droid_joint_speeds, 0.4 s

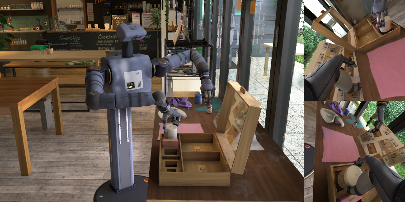R joints 80 26 -84 90 106 -64 -47, 490 16 120, 1 1 -100, -24 97 0, 63, tips 15 8 125, 24 85 125, 7 86 126, -10 43 56, -22 41 51. L joints 61 106 -62 135 87 -48 15, 378 357 184, 0 0 -100, -94 34 0, 50, tips 15 -14 124, 23 -79 125, 6 -79 125, -10 -40 66, -21 -39 59. Torso joints 682. Base. Camera 1720 -851 743, -81 50 -30, 53 85 -2

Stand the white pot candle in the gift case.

[-0.07, 0.00, -0.02, 0.00, -0.05, 0.05, -0.05, 0.50, 0.000, 0.000, 0.000, 0.000, 0.000, 0.000, 0.000, 0.000, 0.000, 0.000, 0.000, 0.000, 0.000, 0.000, 0.000, 0.00, 0.00, 0.00, 0.00, 0.00, 0.00, 0.00, 0.48, 0.000, 0.000, 0.000, 0.000, 0.000, 0.000, 0.000, 0.000, 0.000, 0.000, 0.000, 0.000, 0.000, 0.000, 0.000, 0.000, 0.000, 0.000, 0.000]
